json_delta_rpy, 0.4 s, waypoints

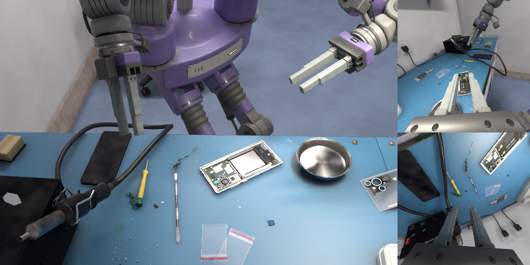R 284 -463 902, 48 -28 -83, 86 36 37, 30. L 434 -156 925, -26 -92 -30, -95 29 -7, 24. Camera 764 -653 1365, -58 42 -70, 64 77 -7

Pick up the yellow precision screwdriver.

{"right": {"position": {"x": -2.3, "y": -0.3, "z": -67.3}, "rotation": {"roll": -22.5, "pitch": 12.0, "yaw": 17.7}}, "left": {"position": {"x": -1.6, "y": -38.2, "z": -20.6}, "rotation": {"roll": 3.3, "pitch": 2.8, "yaw": -11.4}, "grip": 0.26}}
